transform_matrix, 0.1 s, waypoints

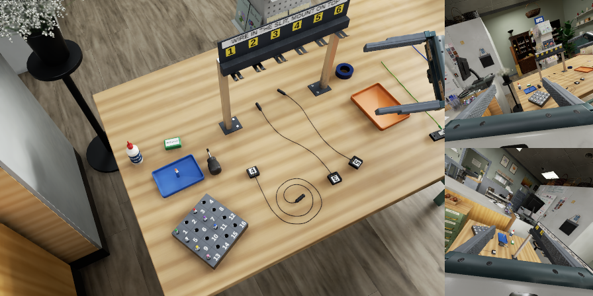R 481 -440 1135, 82 57 -7, 54 -74 40, 128. L 499 245 1154, 70 -71 -7, -71 -68 -19, 128. Camera 452 159 1732, 32 -43 -85, -86 -51 -7
right matrix: -0.173 0.543 0.822 0.481 0.368 -0.738 0.565 -0.440 0.914 0.400 -0.072 1.135; gripper: 0.128
left matrix: -0.083 -0.712 0.697 0.499 -0.182 -0.677 -0.714 0.245 0.980 -0.186 -0.073 1.154; gripper: 0.128

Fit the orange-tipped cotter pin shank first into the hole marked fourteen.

right matrix: -0.175 0.542 0.822 0.481 0.368 -0.738 0.565 -0.440 0.913 0.402 -0.071 1.170
left matrix: -0.085 -0.712 0.697 0.500 -0.181 -0.677 -0.714 0.244 0.980 -0.187 -0.071 1.189
